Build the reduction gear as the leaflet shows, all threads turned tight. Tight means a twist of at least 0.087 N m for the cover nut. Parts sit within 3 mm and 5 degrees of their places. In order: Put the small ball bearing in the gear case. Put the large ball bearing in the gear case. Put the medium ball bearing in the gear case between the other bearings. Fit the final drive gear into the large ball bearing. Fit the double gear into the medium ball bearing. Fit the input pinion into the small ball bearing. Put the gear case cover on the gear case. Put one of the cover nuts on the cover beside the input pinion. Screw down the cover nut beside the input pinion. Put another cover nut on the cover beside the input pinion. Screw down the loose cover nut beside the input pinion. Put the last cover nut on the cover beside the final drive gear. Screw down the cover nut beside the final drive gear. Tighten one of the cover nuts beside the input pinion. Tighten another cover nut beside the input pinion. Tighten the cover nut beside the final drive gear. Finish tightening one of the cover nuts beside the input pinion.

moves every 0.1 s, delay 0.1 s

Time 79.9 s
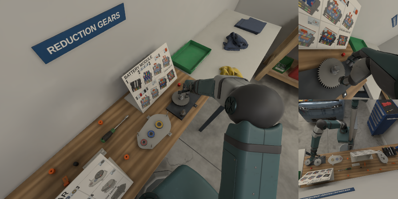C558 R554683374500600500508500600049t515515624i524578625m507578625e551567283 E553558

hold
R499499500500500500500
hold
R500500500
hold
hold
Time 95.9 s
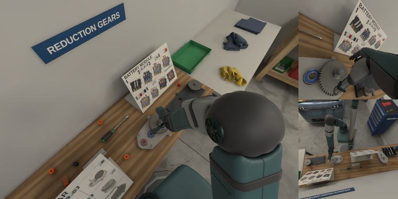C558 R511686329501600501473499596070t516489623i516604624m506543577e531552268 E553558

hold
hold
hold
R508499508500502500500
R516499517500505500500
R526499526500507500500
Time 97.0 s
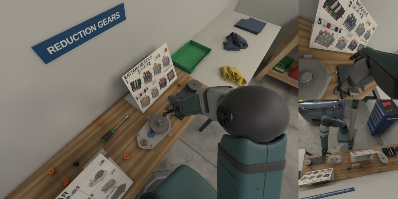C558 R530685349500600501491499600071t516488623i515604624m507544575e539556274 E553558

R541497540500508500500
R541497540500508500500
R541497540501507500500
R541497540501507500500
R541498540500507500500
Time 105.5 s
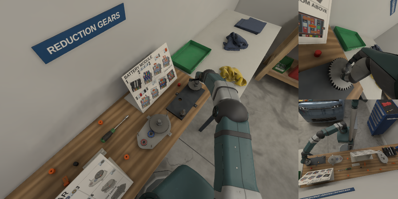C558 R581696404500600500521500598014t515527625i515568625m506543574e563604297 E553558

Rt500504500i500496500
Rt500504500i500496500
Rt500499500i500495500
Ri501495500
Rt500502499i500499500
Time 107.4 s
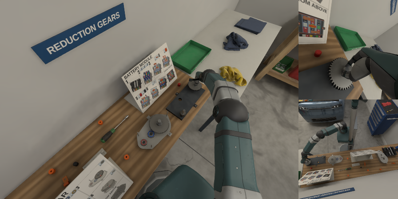C558 R581696403500600500521500598005t515533624i516561625m507544565e563604297 E553558

R499489499m500501499
R499486498
R498482497500499500500
R496476495
R493474491500499500500
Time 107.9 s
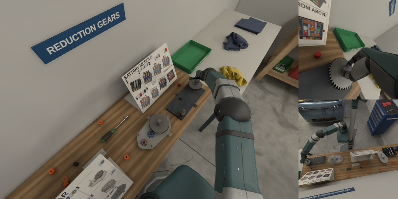C558 R580692403500600500520500598005t515533624i516561625m507545563e562600296 E553558

R489474487500499500500
R484477481500498500500
R479480476500497500500
R475483472500497500500
R471487468499496500500
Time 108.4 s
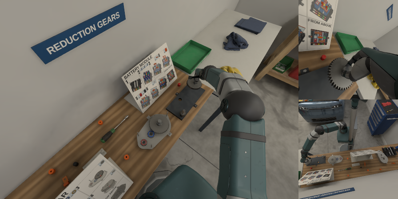C558 R574682395500600500517500598005t515533624i516561625m507545563e559583291 E553558

R469489466499496500500
R469491466499496500500
R468491466500496500500
R468491465500495500500
R468491465499495500500
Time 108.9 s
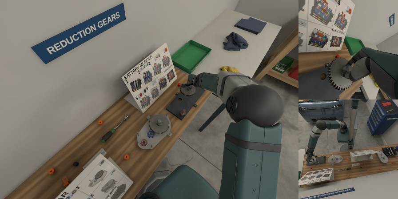C558 R558678379500600500510500599005t515533624i516561625m507545563e552567283 E553558

R468491466499495500500
R468491466500495500500
R468491466500494500500
R468491465499494500500
R468491465499494500500t506533485
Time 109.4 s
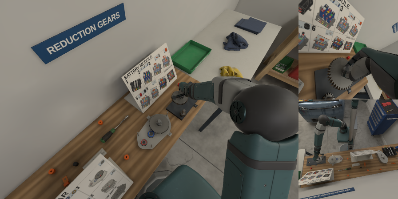C558 R542675361500600501500499600005t515533624i516561625m507545563e546556274 E553558

R468492465499493500500
R468492465500493500500
R468492466500493500500
R467491466500493500500
R467491465499492500500
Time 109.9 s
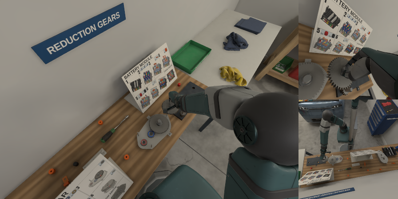C558 R526672343500600501488500599005t518533624i516561625m507545563e540548264 E553558

R467491465499492500500t502533485
R468492465499491500500
R469493467500491500500
R471495470500492501500
R474500474500493501500
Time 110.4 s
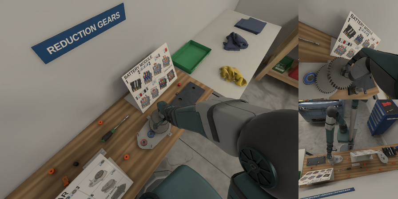C558 R511669326501600500472500596005t518533624i516561625m507545563e535542254 E553558

R478505477500493500500
R482510481499494500500t501533484
R485514485499496500500
R490517489500497501500
R494518494
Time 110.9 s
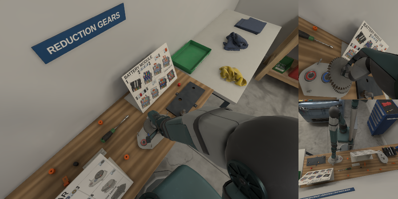C558 R500674315500600500462501593005t518533624i516561625m507545563e530543254 E553558

R497515497t501532485
R498510498
R499503498
hold
hold
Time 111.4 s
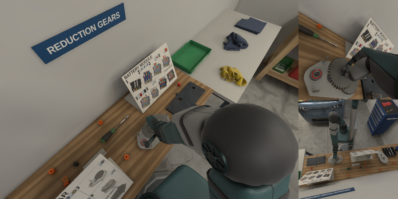C558 R499682313500600500461500592005t517533624i516561625m507545563e526547260 E553558

hold
hold
hold
hold
R500504500500498499500
R501511500500497498500
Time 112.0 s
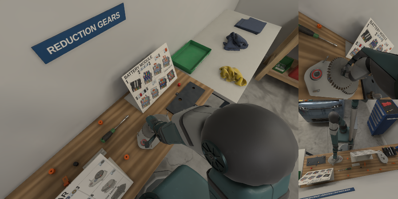C558 R499682313500600500461500592005t517533624i516561625m507545563e526547260 E553558

R501514499501497498500t500532485
R501511499501498499500
R500507498
R500504499
R500502500
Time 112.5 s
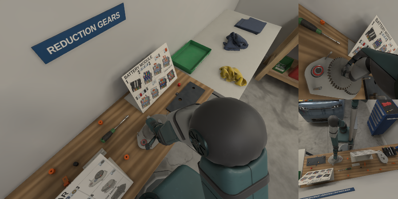C558 R499689313502600501457500590005t515533624i516561625m507545563e523552265 E553558

R501501500
R501501499
R500502499
R500503500
R500504501
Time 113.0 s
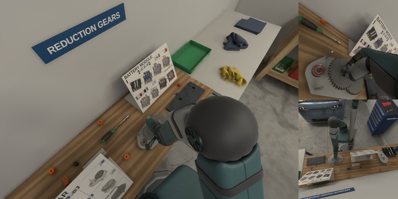C558 R499691314502600501457500590005t515534624i516561625m507545563e523554267 E553558

R501504500
R501504500
R501506500
R501507501
hold
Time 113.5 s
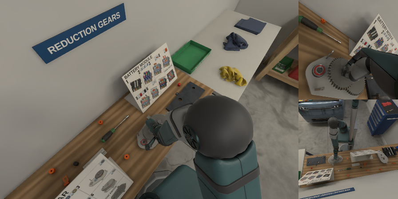C558 R499692314502600501457500590005t516533624i516561625m507545563e522555269 E553558

hold
R502506500
hold
hold
R502505500
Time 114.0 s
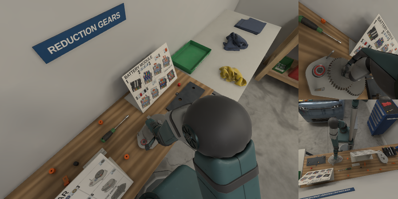C558 R498693314502600501457500590005t516533624i516561625m507545563e522555269 E553558

R502503500
R502502501
R502501501
R502500500
R502499500
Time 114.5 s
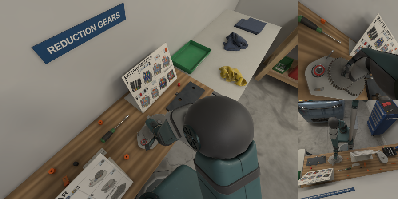C558 R499692314502600501457500590005t516533624i516561625m507545563e522554268 E553558

R501498500
R501497500
R501497500
R501495500
R501493500
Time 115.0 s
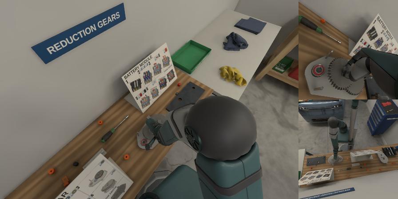C558 R499691314502600501457500590005t515533624i516561625m507545563e523554267 E553558

R501490500
R501489500
R500488500
R500491499
hold
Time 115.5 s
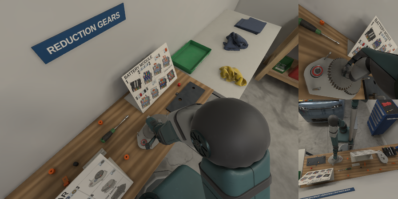C558 R499688314502600501457500590005t514533624i516561625m507545563e524551265 E553558

hold
Rt505532485
hold
hold
hold
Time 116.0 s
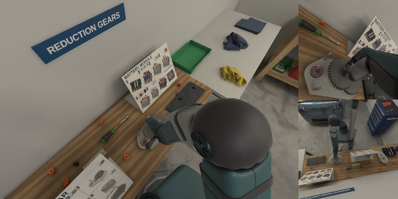C558 R499688314502600501457500590005t515533624i516561625m507545563e524551264 E553558

R499500500501501501500
R498503499501502503500
R499504499501502502500
R500502499
R500501499
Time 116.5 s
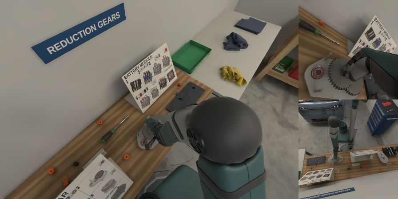C558 R498690314500600502459498591005t515533624i516561625m507545563e523553266 E553558

R500501499
R501501499
R502502499
R501503499
R500502500
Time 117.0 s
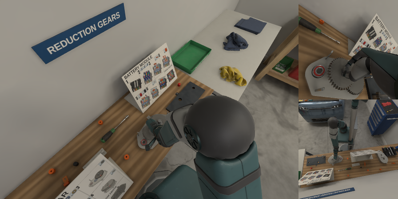C558 R499692313500600502459498591005t515533624i516561625m507545563e523554268 E553558

R500501499
R501500500
R500500500
R500501500
hold
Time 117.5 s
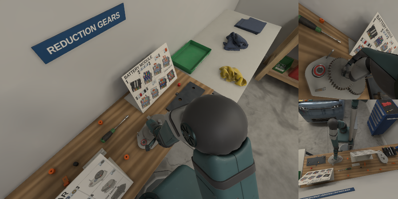C558 R499694314500600502459498591005t515533624i516561625m507545563e522556269 E553558

hold
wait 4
R500497500
hold
hold
hold
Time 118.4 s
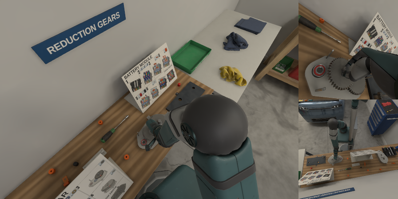C558 R499694314500600502459498591005t515533624i516561625m507545563e522556269 E553558

R500497500
hold
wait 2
R500500499t504524491i504477491
Rt501507498i501493498
Rt499499500i499501500
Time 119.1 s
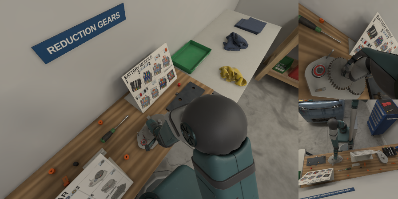C558 R499694314500600502459498591005t516533624i522561626m507545563e522556270 E553558

Rt499496500i494504500
Rt501496500i498504500
Ri499503500
Rt501497500m500500501
Rt500498500i499500500m500499505
Rt500499500m500500506
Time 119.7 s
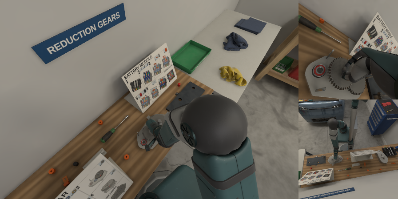C558 R499694314500600502459498591013t515528624i517566626m507545563e522556269 E553558

Ri499500500m500500506
Rm500501504
Rm500500502
Rm500500502
R501498500t500497500i499503500m500500502
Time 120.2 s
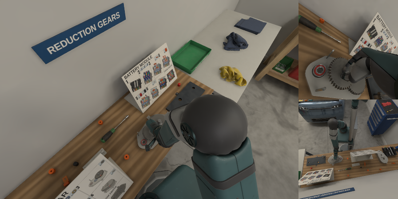C558 R499694314500600502459498591013t515527624i516566626m507545570e522556269 E553558

R502491501500501500500
R504483502m499500502
R510474505500503500500i500501500
R519470510500506500500
R529474517500509500500m500499501
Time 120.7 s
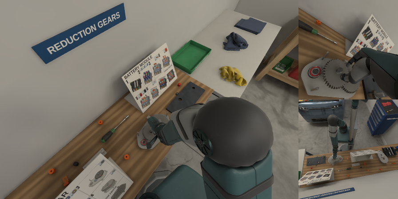C558 R502686315500600502462498593018t515524624i515569626m506544573e525551265 E553558

R538482522499511500500
R544491526499513500500
R547496527499513500500
R548499527500513500500
R549499527500512500500
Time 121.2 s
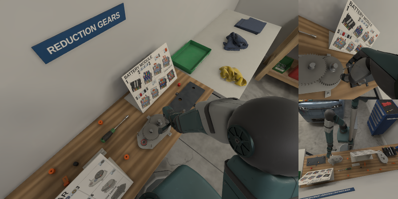C558 R522679327500600501483499598017t515524624i515569626m506544574e536547262 E553558

R549499527500512499500
R548499527500511499500
R544499524500510500500
R538498520500508500500
R529499515500506500500
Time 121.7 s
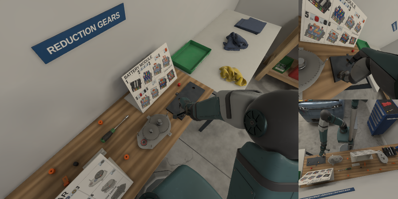C558 R544679340500600500503500600017t515524624i515569626m506544574e546550267 E553558

R520499510500504500500
R511500505
hold
hold
hold
hold
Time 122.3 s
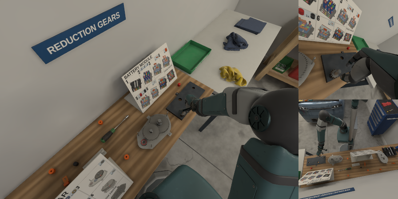C558 R551679344500600500508500600017t515524624i515569626m506544574e550551269 E553558

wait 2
R500507501
R499516503
R499524504500499500500
R499528504
R499526502
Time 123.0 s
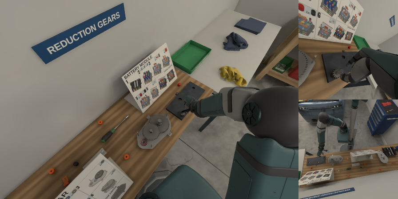C558 R551685345500600500507500600017t515524624i515569626m506544574e550555273 E553558

R499522500
R500515500
R500509500
hold
hold
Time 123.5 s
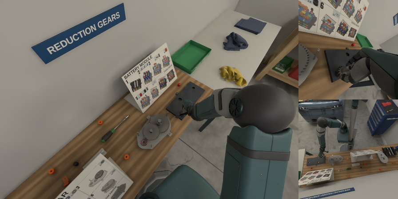C558 R551695346500600500507500600017t515524624i515569626m506544574e550562280 E553558

hold
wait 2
Rt500505500i500494500
hold
Ri500494500
Rt500504500i500493500
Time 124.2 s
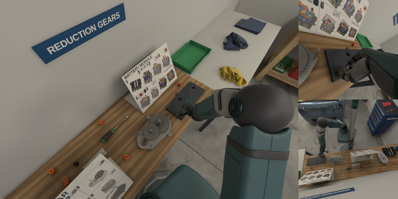C558 R551695346500600500507500600011t515528624i515564626m506543574e550562280 E553558

Rt500504500i501493500
Ri501495499
Ri500499499
Rt500506498i501491497m500500499
Rt501513496i502484495m500500497
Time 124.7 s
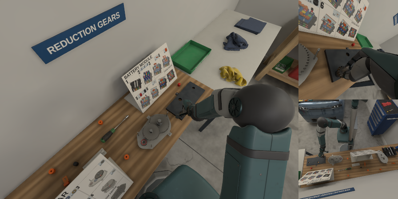C558 R551695346500600500507500600006t515531625i516560626m506544574e550562280 E553558

Rt502518494i504479493
Rm500500497
Rt502518494m500500497
Rm500500497
Rt503518494m500500497
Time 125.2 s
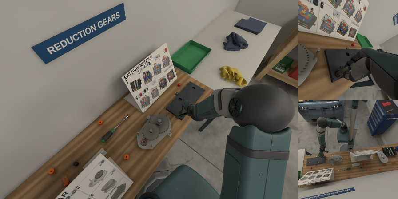C558 R551695346500600500507500600004t514532624i519557626m506544570e550562280 E553558

hold
R500495499t504518494m500500497
R499485498
R495474494500499500500
R489467487500498500500t505518494m500501497
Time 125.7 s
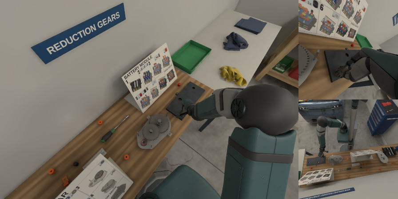C558 R550691345500600500507500600004t515532624i519557626m506544566e550560278 E553558

R482467477500496500500
R474474469500494500500
R468483463500492500500
R465490460499491500500
R463493460499491500500
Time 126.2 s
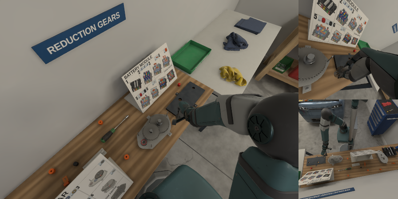C558 R539678331500600501497499600005t516532624i519557626m506545563e545548264 E553558

R461494461500490501500
R458494464500488500500
R454494467499486500500t505519494
R451493471499486500500
R449493475500485501500
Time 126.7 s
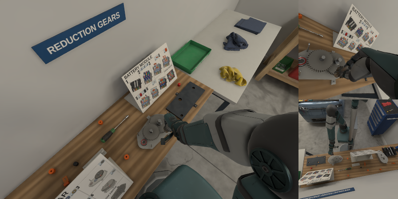C558 R518676312501600500476500597005t517532624i519558626m506545563e537542254 E553558

R447495479500485501500
R445497482500485501500
R450503486499486501500
R458511488499489500500
R470517491500492501500
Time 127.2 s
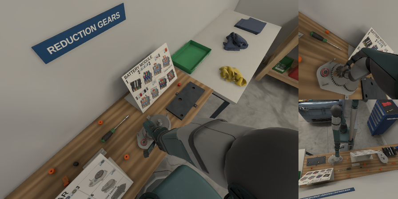C558 R494675303501600500452500588004t518532624i519558626m506545563e528541249 E553558

R482518495500496501500
R492514497
hold
R499501499
hold
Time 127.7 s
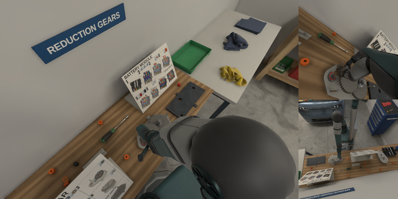C558 R488682301500600500448500585004t518532624i519558626m506545563e521546255 E553558

hold
hold
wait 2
R501507499500499500500
R501515497
R501516498500499500500
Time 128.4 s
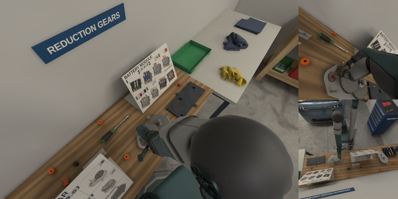C558 R488683301500600500447500585004t518532624i519558626m506545563e520547256 E553558

R500510499
R500505499
R500503499
R500503500500500500500
R500503500
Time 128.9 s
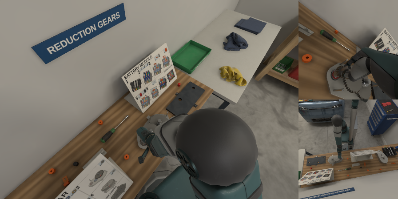C558 R488689300500600500447500585004t518532624i519558626m506545563e517550260 E553558

R500502500
R499501501
R499501501
R499502501
R500502500
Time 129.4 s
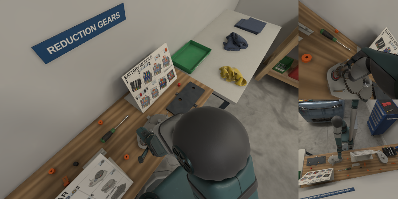C558 R487690301500600500447500585004t518532624i519558626m506545563e516552261 E553558

R500503500t504518494i500481492
R500504500
R500505500
R500506500i502482493
R501506500
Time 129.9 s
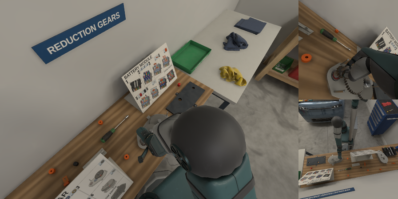C558 R487691301500600500447500585004t519532624i516557626m506545563e516552262 E553558

R501507500
R501508500t500518494i503483494
hold
R501507500t495517494i503481492
hold
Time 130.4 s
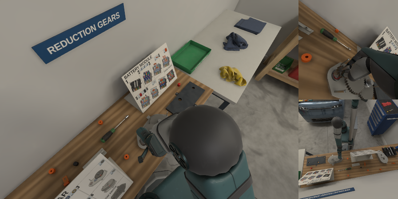C558 R487692301500600500447500585004t522532624i516557626m506545563e515553263 E553558

hold
hold
R501505500
R501504500
R501502500
R501501500
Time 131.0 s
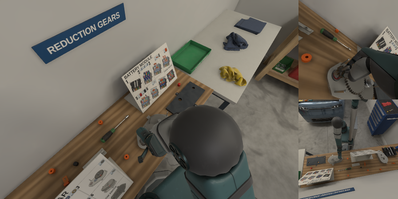C558 R487692301500600500447500585004t520532624i516557626m506545563e515553263 E553558

R501500500
R501499500
R501497499
R500496499t500518494
R500494500
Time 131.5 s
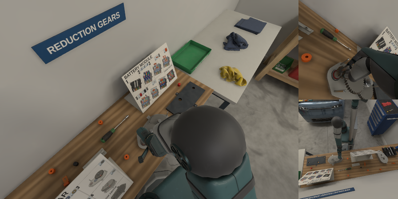C558 R487691301500600500447500585005t518531624i516557626m506545563e516552262 E553558

R500493500
R500491500
R500491500
R500494500
R500497500
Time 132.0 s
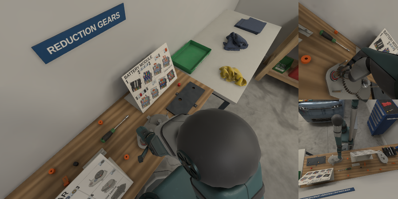C558 R487687301500600500447500585005t518531624i516557626m506545563e518550259 E553558

hold
Rt502518494i503482493
hold
hold
hold
R502501498
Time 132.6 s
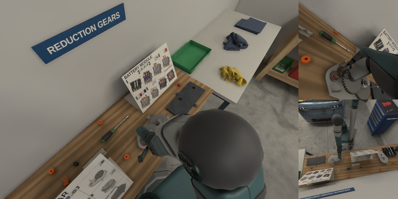C558 R487687301500600500447500585005t519531624i516557626m506545563e518549259 E553558

R503503497500501501500
R503503498
R501502500
R500502500
R500503500
